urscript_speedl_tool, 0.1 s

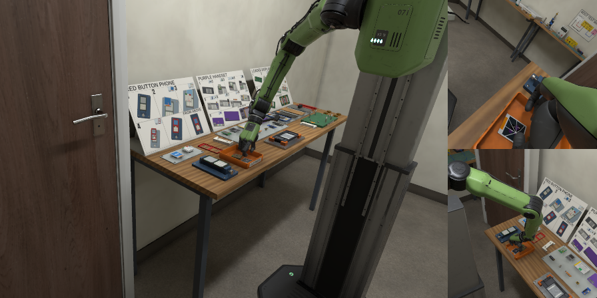R 157 549 1198, 0 100 0, -48 0 -88, 25, tips 17 19 107, 16 75 107, 6 44 74, -10 40 66. Base. Camera 584, 4 40 91, 100 -10 0

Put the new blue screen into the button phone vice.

speedl(in_tool([0.000, 0.000, 0.000, 0.00, 0.00, 0.00]), a=5)
rq_move(189)
set_thumb([0.000, 0.000, 0.000])
set_index([0.000, 0.000, 0.000])
set_middle([0.000, 0.000, 0.000])
set_ring([0.000, 0.000, 0.000])
set_base([0.000, 0.000, 0.00])
